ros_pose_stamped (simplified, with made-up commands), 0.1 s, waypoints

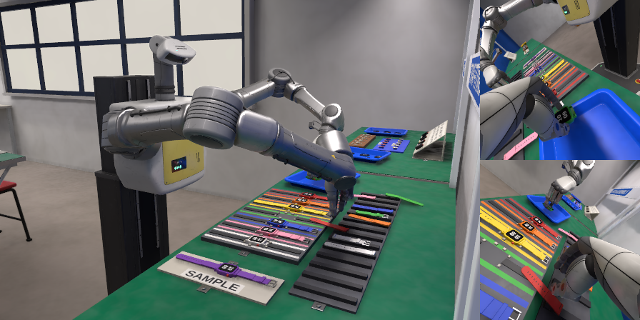R 608 51 47, 0 6 -100, 0 100 6, 29, tips 15 28 134, 26 73 135, 7 73 135, -11 44 71. L 448 354 51, 0 1 -100, 14 99 1, 18, tips 15 -27 134, 17 -76 135, 7 -48 69, -11 -46 61. Base. Camera 850 -956 444, -47 85 -24, 88 48 -1
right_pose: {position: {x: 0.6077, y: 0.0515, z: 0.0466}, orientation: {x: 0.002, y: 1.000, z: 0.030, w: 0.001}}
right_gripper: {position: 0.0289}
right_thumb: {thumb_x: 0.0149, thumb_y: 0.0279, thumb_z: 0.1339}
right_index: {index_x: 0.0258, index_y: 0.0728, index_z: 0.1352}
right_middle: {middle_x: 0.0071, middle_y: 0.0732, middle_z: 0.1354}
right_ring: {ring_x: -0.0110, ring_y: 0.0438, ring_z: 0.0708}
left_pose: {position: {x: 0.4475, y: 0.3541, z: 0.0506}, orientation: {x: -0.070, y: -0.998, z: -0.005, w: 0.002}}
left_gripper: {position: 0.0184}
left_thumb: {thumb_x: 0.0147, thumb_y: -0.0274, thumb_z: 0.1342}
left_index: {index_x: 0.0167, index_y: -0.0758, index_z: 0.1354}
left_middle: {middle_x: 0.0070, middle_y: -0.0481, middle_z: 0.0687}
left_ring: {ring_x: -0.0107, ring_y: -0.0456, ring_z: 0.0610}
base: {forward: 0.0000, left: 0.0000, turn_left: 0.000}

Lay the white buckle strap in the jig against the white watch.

right_pose: {position: {x: 0.6282, y: 0.0155, z: 0.0463}, orientation: {x: 0.003, y: 1.000, z: 0.015, w: 0.001}}
right_gripper: {position: 0.0295}
right_thumb: {thumb_x: 0.0153, thumb_y: 0.0275, thumb_z: 0.1346}
right_ring: {ring_x: -0.0110, ring_y: 0.0437, ring_z: 0.0702}
left_pose: {position: {x: 0.4492, y: 0.3147, z: 0.0509}, orientation: {x: -0.063, y: -0.998, z: 0.000, w: 0.001}}
left_gripper: {position: 0.0041}
left_thumb: {thumb_x: 0.0156, thumb_y: -0.0387, thumb_z: 0.1321}
left_index: {index_x: 0.0179, index_y: -0.0647, index_z: 0.1331}
left_middle: {middle_x: 0.0070, middle_y: -0.0479, middle_z: 0.0688}
left_ring: {ring_x: -0.0106, ring_y: -0.0454, ring_z: 0.0611}
base: {forward: -0.0002, left: 0.0001, turn_left: 0.000}
